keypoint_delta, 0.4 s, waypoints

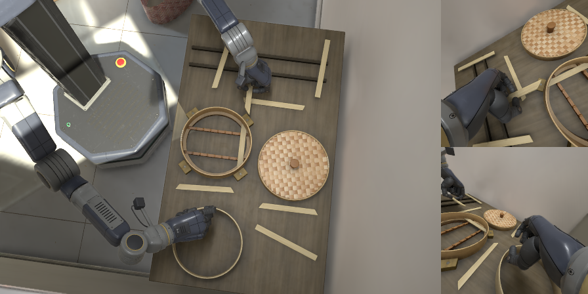R -65 1325 120, 30 86 41, 92 -37 10, 11, tips 17 28 107, 17 66 107, 6 43 74, -10 40 66, -22 39 60. L 75 1383 485, -31 93 -18, -95 -30 11, 5, tips 18 -32 106, 18 -60 108, 6 -43 69, -9 -41 61, -21 -40 55. Base. Camera 1463, -1 98 22, 100 1 0

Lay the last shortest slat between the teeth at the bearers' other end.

R500500500504498500496501499t500500500i500500500m500500500r500500500l500500500 L410505407452473508439480509t500499499i500502499m500500501r500500500l500501500 B500500500
